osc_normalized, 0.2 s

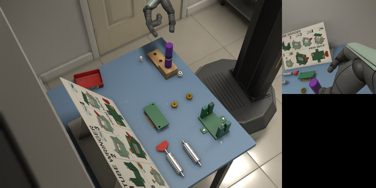R 541 91 189, 4 79 -61, 100 -5 0, 28, tips 19 23 149, 20 88 150, 8 53 90, -13 48 80. Base. Camera 900 868 1036, -17 -53 -83, -93 37 -4

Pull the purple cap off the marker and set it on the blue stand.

[-0.005, 0.026, -0.020, 0.001, -0.001, 0.015, 0.55, 0.002, 0.009, 0.002, 0.001, -0.006, 0.000, 0.000, 0.000, 0.000, 0.000, 0.000, 0.000, 0.000, 0.000, 0.000]
